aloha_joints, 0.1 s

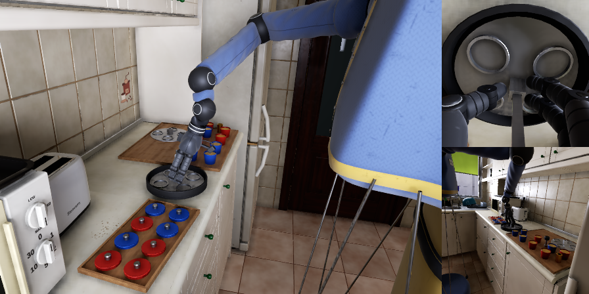R joints 84 38 -113 118 -57 -34 60, 671 -116 940, 32 10 -94, -23 97 2, 27, tips 0 -25 176, 15 25 177, -15 25 178. Torso joints 903. Base. Camera 156 759 1462, 35 -86 -38, -92 -39 4
[1.460, 0.656, -1.972, 2.059, -0.995, -0.591, 1.051, 0.18, 0.000, -0.025, 0.176, 0.015, 0.025, 0.177, -0.015, 0.025, 0.178, 0.903, 0.000, 0.000, 0.000]

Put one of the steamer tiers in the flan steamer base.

[1.460, 0.650, -1.972, 2.059, -1.004, -0.599, 1.073, 0.19, 0.000, -0.027, 0.176, 0.015, 0.026, 0.177, -0.015, 0.025, 0.178, 0.903, 0.000, 0.000, 0.000]
